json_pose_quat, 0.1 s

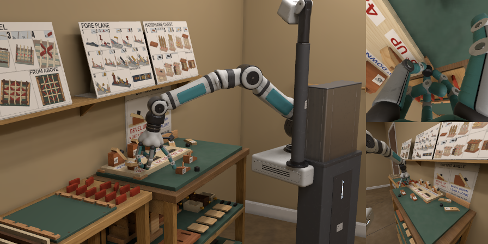R 366 635 895, 14 14 -98, -48 87 6, 20, tips 0 -16 146, 109 -35 131, 11 15 148, -11 16 148, 20 6 93. Base. Camera -1107 1687 1473, 74 -63 -22, -65 -76 0
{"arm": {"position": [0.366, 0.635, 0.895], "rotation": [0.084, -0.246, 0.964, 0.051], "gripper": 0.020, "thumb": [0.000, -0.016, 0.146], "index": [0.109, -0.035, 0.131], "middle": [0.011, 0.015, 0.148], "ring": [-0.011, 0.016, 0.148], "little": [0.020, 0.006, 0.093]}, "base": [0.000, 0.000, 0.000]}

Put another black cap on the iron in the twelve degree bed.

{"arm": {"position": [0.402, 0.629, 0.908], "rotation": [0.049, -0.150, 0.982, 0.105], "gripper": 0.006, "thumb": [0.000, -0.008, 0.143], "index": [0.111, -0.036, 0.129], "middle": [0.009, 0.009, 0.145], "ring": [-0.009, 0.010, 0.145]}}
